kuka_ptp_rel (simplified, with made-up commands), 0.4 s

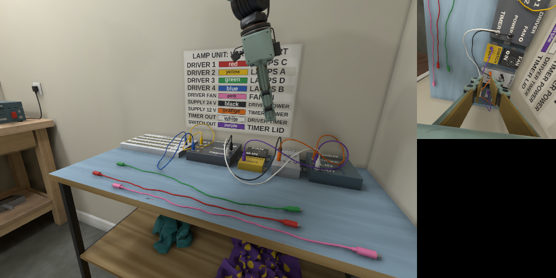R joints 33 48 70 -13 51 59, 850 -595 1055, 6 -25 -97, 99 11 3, 23. Torso joints 145. Camera 185 -648 1155, 89 36 -29, 38 -92 0

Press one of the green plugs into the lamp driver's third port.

PTP_REL {A1 -0.25, A2 -3.77, A3 7.89, A4 12.72, A5 3.59, A6 -6.03}
